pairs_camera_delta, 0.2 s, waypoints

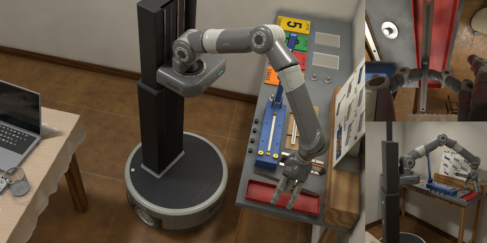R 398 241 1700, -18 62 76, -30 70 -64, 8, tips 0 -19 158, 30 95 176, 0 13 160, -30 99 175. Base. Camera 1495, 2 -67 -74

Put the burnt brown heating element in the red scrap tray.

position x=+1 y=+25 z=+4 rotation rx=+0.0 ry=-1.5 rz=-2.0 grip=-8 thumb thumb_x=+0 thumb_y=+5 thumb_z=-3 index index_x=+0 index_y=+0 index_z=+0 middle middle_x=+0 middle_y=-8 middle_z=-4 ring ring_x=+0 ring_y=+0 ring_z=+0
